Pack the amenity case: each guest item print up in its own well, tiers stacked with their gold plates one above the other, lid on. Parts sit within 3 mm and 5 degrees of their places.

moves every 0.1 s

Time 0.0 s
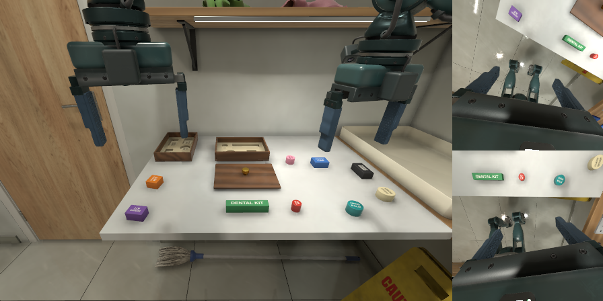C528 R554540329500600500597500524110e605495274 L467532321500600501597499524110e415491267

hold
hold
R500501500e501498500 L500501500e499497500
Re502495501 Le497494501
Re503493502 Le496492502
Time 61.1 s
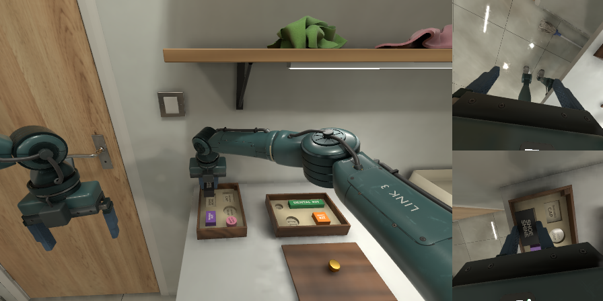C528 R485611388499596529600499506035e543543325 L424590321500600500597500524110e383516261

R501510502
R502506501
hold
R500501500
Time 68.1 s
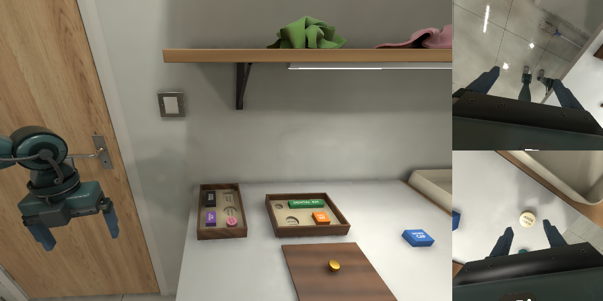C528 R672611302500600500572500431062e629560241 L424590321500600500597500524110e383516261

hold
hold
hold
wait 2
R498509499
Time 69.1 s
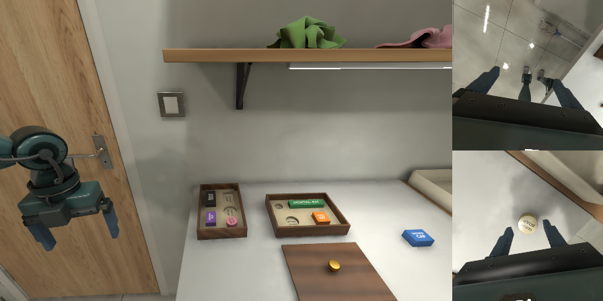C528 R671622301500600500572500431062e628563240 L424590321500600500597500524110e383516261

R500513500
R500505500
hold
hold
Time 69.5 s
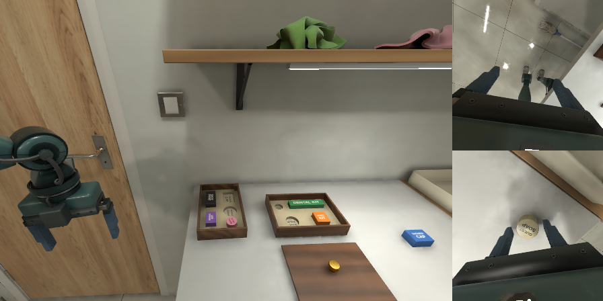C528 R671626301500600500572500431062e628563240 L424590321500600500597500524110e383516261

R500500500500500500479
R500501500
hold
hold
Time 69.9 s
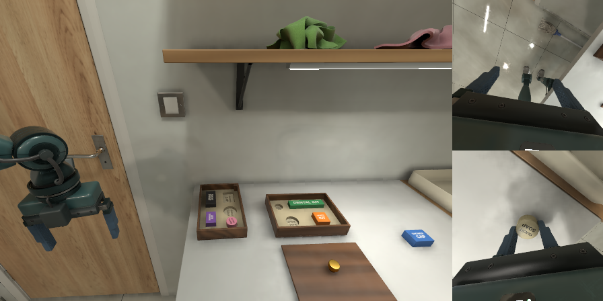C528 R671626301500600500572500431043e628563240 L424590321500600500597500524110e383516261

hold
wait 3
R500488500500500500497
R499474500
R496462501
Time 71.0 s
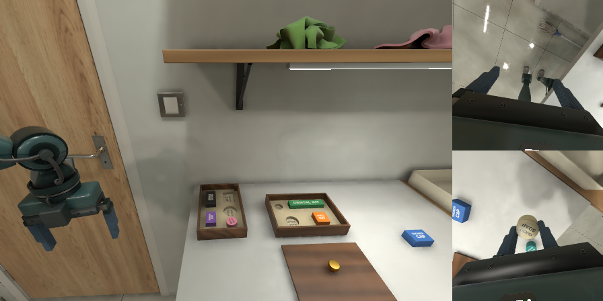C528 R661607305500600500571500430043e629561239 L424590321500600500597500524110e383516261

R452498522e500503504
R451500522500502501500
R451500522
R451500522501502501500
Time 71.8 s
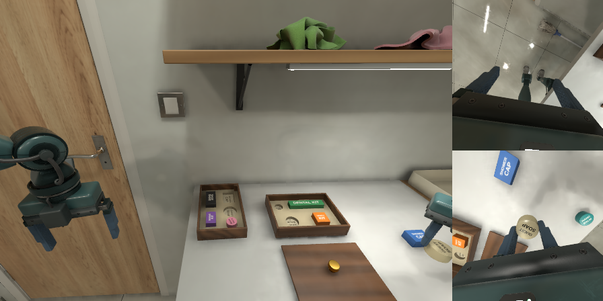C528 R619606324500600500567500426043e630558250 L424590321500600500597500524110e383516261

R451500521500502501500
R451499521
R452499521500502501500
R451500521500502501500
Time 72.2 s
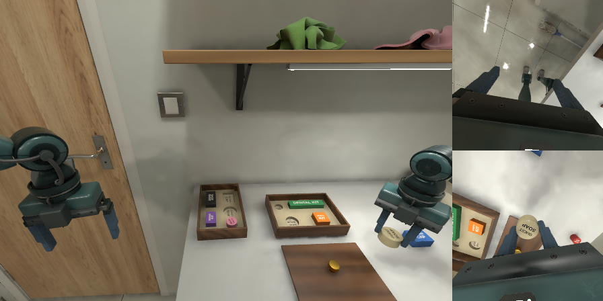C528 R598606333501600500565499424043e628550265 L424590321500600500597500524110e383516261

R451499521
R451499521500501501500
R452499521500502501500
R452500521500502501500e477482541
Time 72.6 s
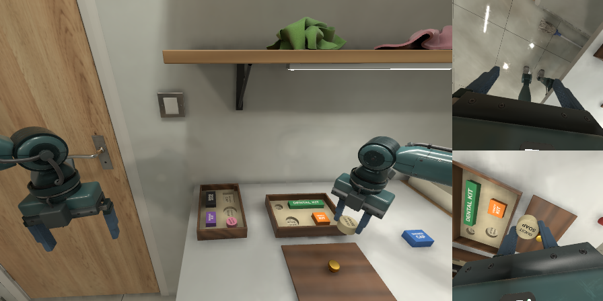C528 R577606342500600499563499422043e622542284 L424590321500600500597500524110e383516261

R451500521501502501500e473482540
R451499521501502501500
R451499520
R451499520500501501500
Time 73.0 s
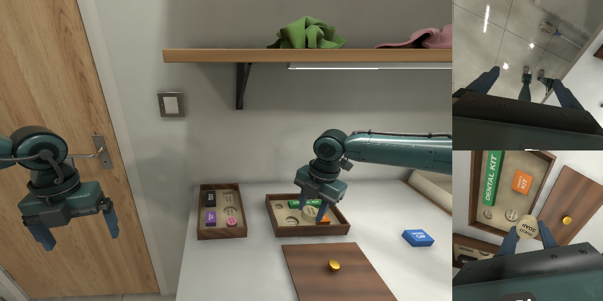C528 R556606351500600500561500421043e608535301 L424590321500600500597500524110e383516261

R451499521500502501500
R452500521e459493530
R452500520500502500500
R452499520
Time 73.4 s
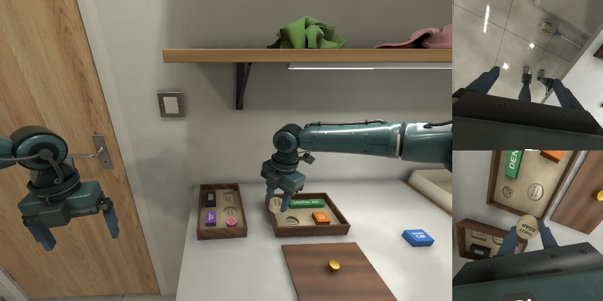C528 R535606361500600500558500419043e590532314 L424590321500600500597500524110e383516261

R452499520500502501500
R452499521
R453501520501502500500
R456507519501502500500e452506511
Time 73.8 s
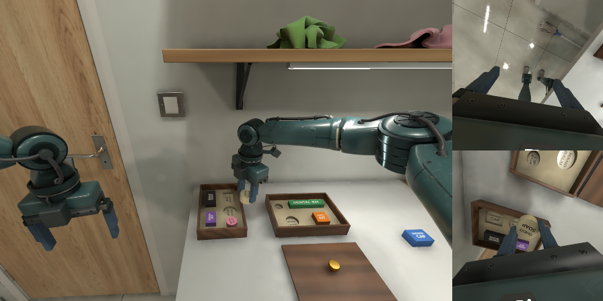C528 R514606370500600500556500417043e569535323 L424590321500600500597500524110e383516261

R463514516
R479517510
R493515504
R501509501
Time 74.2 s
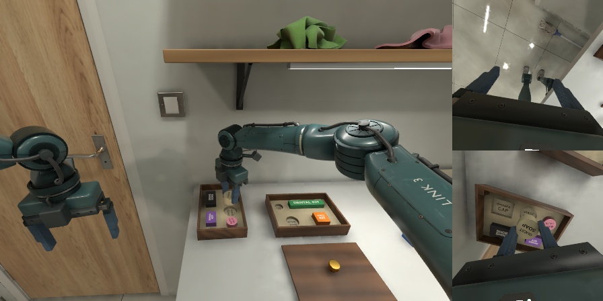C528 R503612374500600500555500417043e556539325 L424590321500600500597500524110e383516261

R501505500
hold
R500501500
hold
hold
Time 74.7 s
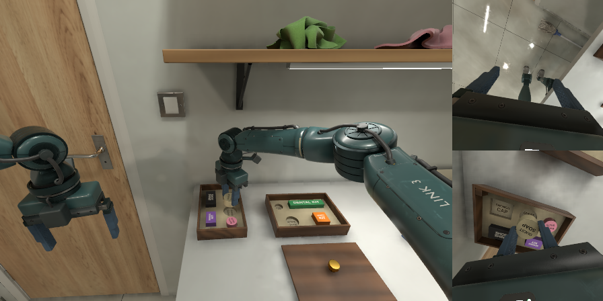C528 R503614374500600500555500417043e557540325 L424590321500600500597500524110e383516261

hold
R501510500501501497496
R502520500503501493508
R501520500504500493500
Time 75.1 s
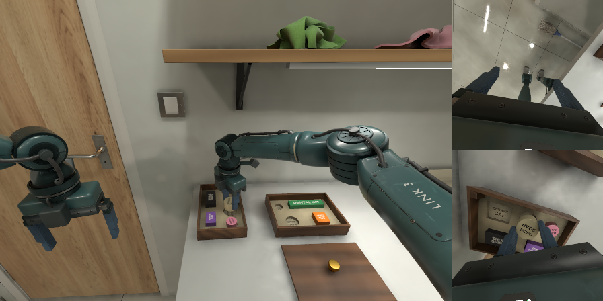C528 R504619374506600503555499416043e554542325 L424590321500600500597500524110e383516261

R500514500504500494500
R499509499
R499506499
R499504499
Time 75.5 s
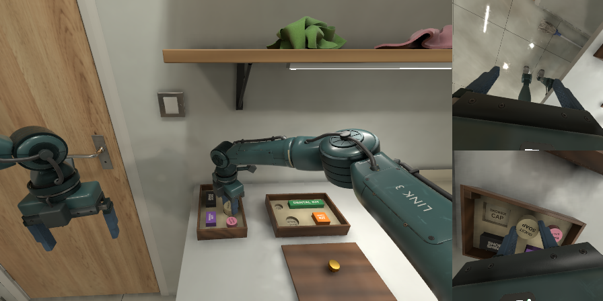C528 R504623374510599506555499416043e552543325 L424590321500600500597500524110e383516261

R498503499
R498503499498500502500
R500504500496500505500
R501505500496500507500
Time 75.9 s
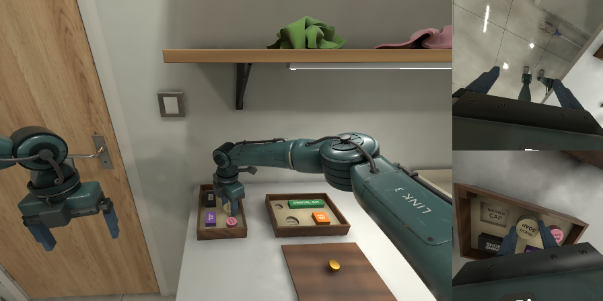C528 R503625374506600502555499416043e553545325 L424590321500600500597500524110e383516261

R502505501496500507500
hold
hold
hold
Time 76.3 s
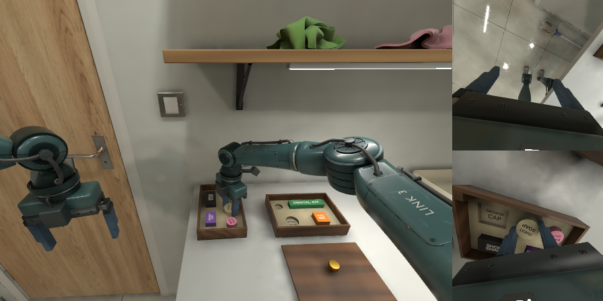C528 R504625374501600499555499416043e555547326 L424590321500600500597500524110e383516261

R500502500500500500510
R500502500500500500507
hold
hold
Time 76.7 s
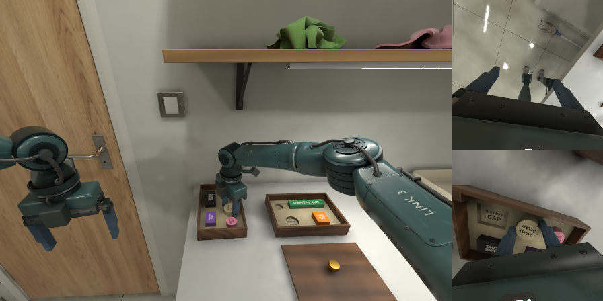C528 R504626374501600499555499416050e555547325 L424590321500600500597500524110e383516261

R500491500e500492500 Le500500500
R500476500e504484499
R505463499500501500500e509478499
R513458497500503499500
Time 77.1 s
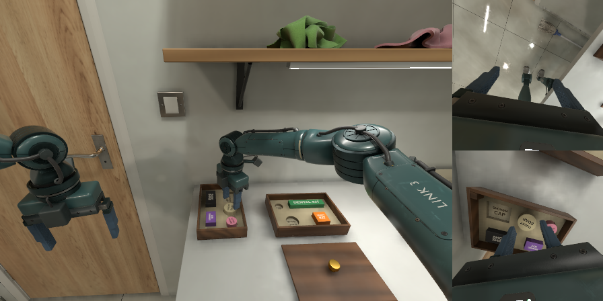C528 R505614374501600499554499416050e557541325 L424590321500600500597500524110e383516261

R527465495501504498508
R541481493502505497500
R551494492502506497500
R553499491501506497500e543492487
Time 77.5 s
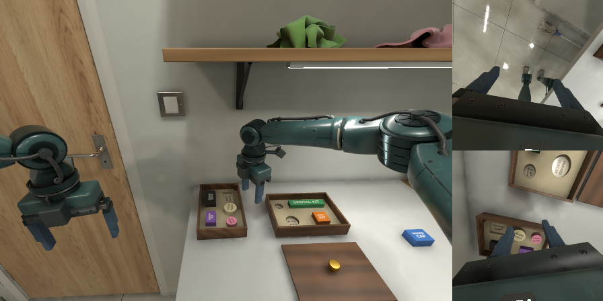C528 R523606371505600502547500412058e572534322 L424590321500600500597500524110e383516261

R553500490501506497500e540492485
R553500490501506497500e539495483
R554500491501507497500e538498481
R554500491501507496500e536499479
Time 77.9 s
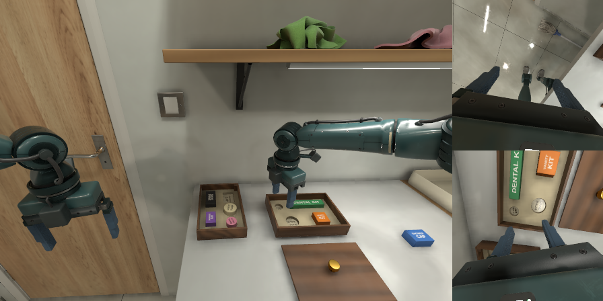C528 R547606366509600503538499407058e590532314 L424590321500600500597500524110e383516261

R553500490501506496500e534502478
R553500490501506497500e533502476
R554500491501506497500
R553500491501506496500
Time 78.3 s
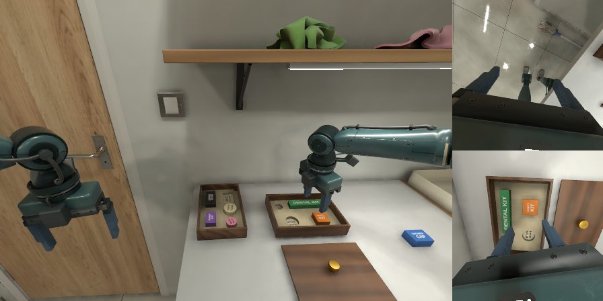C528 R570607362514599504529500404058e605533304 L424590321500600500597500524110e383516261

R553500490501506496500e528513473
R553499490501506496500
R554500490501507496500
R554499491501507496500
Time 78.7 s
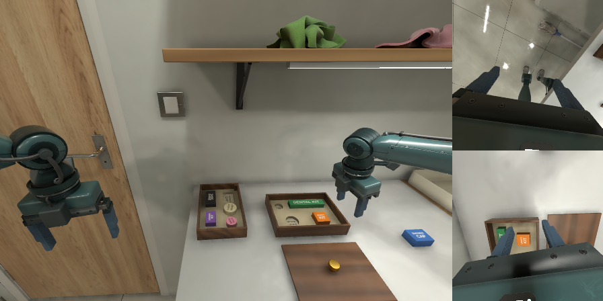C528 R593606357520598504520500402058e616538292 L424590321500600500597500524110e383516261

R554500490500506496500
R553500490500506496500
R553499490501506496500
R553499489501506497500
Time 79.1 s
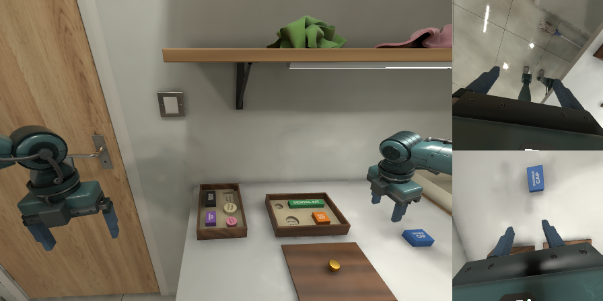C528 R616606352525597503511500401058e623543281 L424590321500600500597500524110e383516261

R554501489500506497500
R552504490500506496500
R541507492500505496500
R521511496
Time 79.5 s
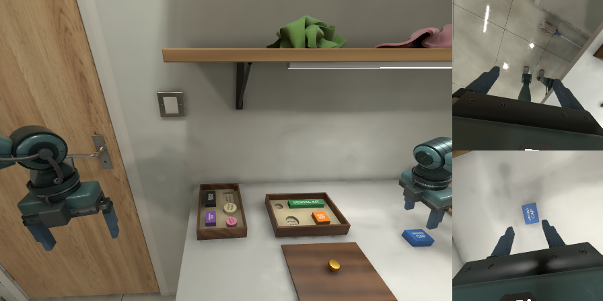C528 R636608348529596500503499400058e626546275 L424590321500600500597500524110e383516261

R506511500
R500508500
hold
R500501500
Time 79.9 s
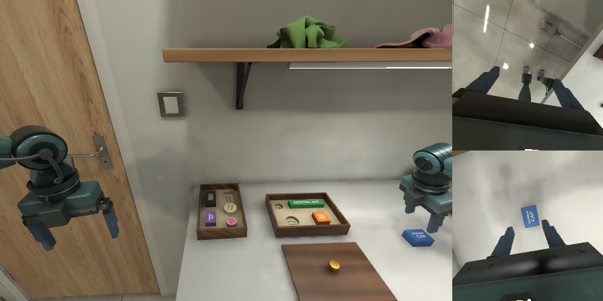C528 R636611348530595501503500400058e626546275 L424590321500600500597500524110e383516261

hold
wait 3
R502509498
R504519495
R507529495500499501500
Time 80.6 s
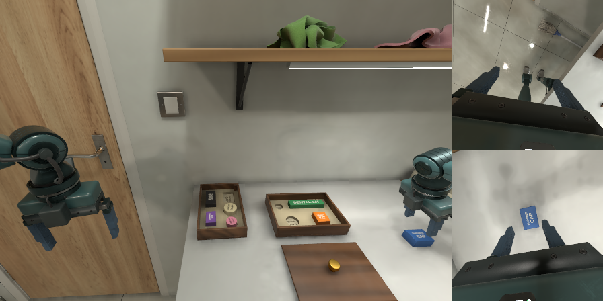C528 R637615347530595500503499400058e626547274 L424590321500600500597500524110e383516261

R509532497501499501500
R507525499
R504514500
R502506500
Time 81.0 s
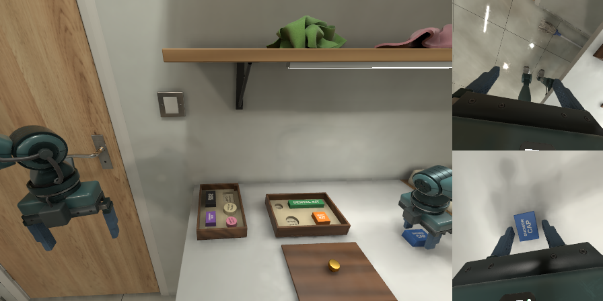C528 R640625346529596501504500400058e625547275 L424590321500600500597500524110e383516261

hold
hold
R499500500500500500479
hold
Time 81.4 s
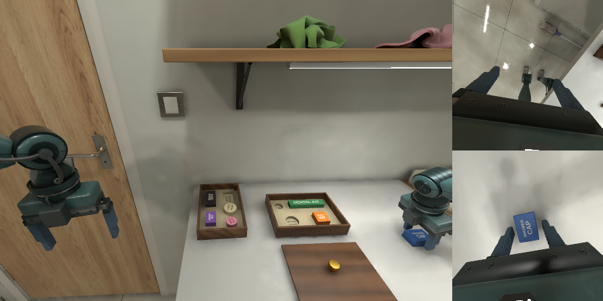C528 R640626346529596502504500400054e625547276 L424590321500600500597500524110e383516261

R500500500
hold
hold
hold
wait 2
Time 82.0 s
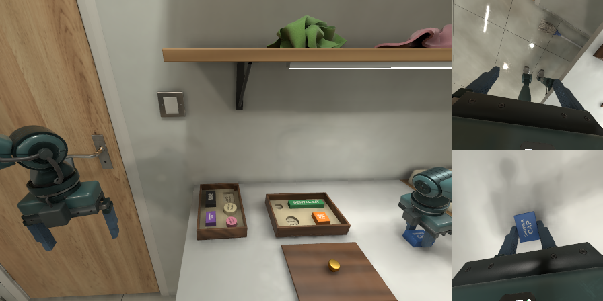C528 R640626346529596501504500400039e625547276 L424590321500600500597500524110e383516261

R500488500500500500497
R500474500500499500500
R496461501500495500500
R489456503500490499500
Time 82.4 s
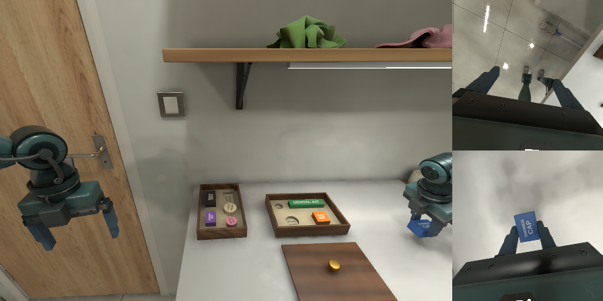C528 R639613347529596503510501400039e626547273 L424590321500600500597500524110e383516261

R473467509500487499500
R458482514499485500500
R449493517499484500500
R448499517500483500500
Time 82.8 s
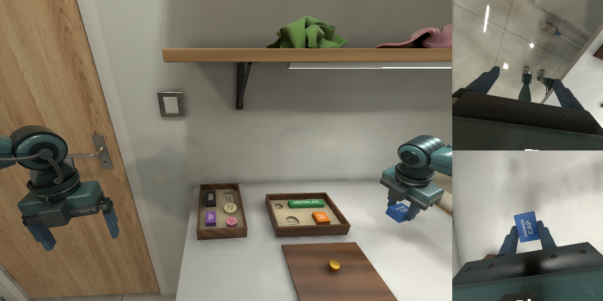C528 R621606353528596509532500405039e625546275 L424590321500600500597500524110e383516261

R448501517500483500500
R447500517500484500500
R447500517500484500500e486490526
R447500517500483500500e484489527
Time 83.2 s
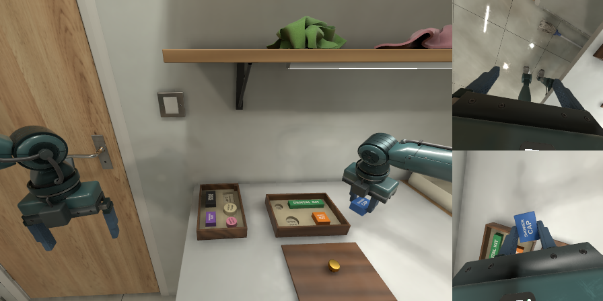C528 R598607361525596516555500416039e620543286 L424590321500600500597500524110e383516261

R448500517500483500500
R448500516500484500500
R447500516500484501500
R447500516500483500500
